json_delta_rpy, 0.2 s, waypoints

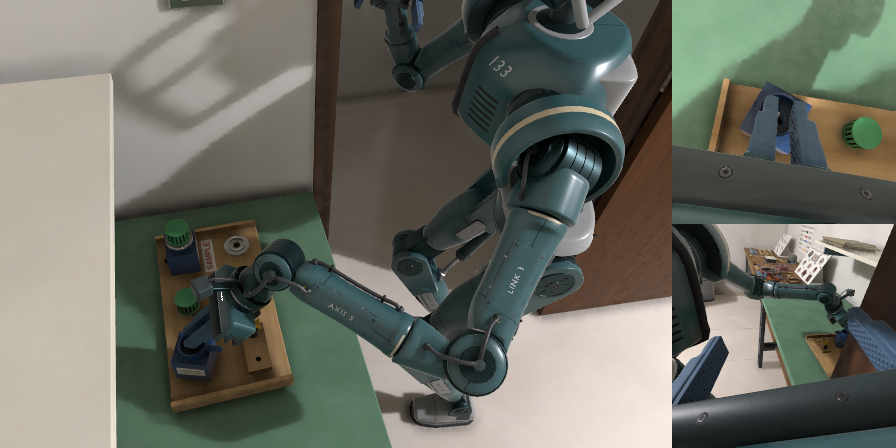R 292 -131 382, -3 100 -7, 93 5 35, 110. L 583 400 107, 66 18 -73, 26 -97 0, 12. Base. Camera 378 843 918, -1 -65 -76, -100 -4 5

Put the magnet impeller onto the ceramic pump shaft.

{"right": {"position": {"x": -0.1, "y": 0.0, "z": 0.1}}, "left": {"position": {"x": -26.0, "y": -16.9, "z": 8.0}, "rotation": {"roll": 0.0, "pitch": 0.0, "yaw": -0.5}, "grip": 0.35}, "base": {"forward": -0.1, "left": -0.3, "turn_left": 0.0}}
